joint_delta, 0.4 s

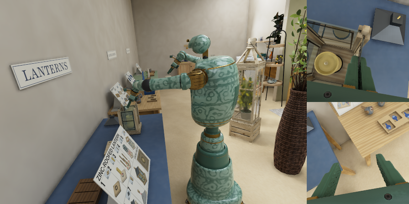R joints 77 74 -49 117 -132 93 2, 508 -359 402, 64 11 -76, 17 -99 0, 66. L joints 91 15 -100 59 -145 86 57, 678 173 202, 46 27 -85, 50 -87 -1, 3. Torso joints 380. Base. Camera -246 1218 689, 50 -80 -33, -86 -50 -10

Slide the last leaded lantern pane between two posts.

L499499500497500499499530 B500500500
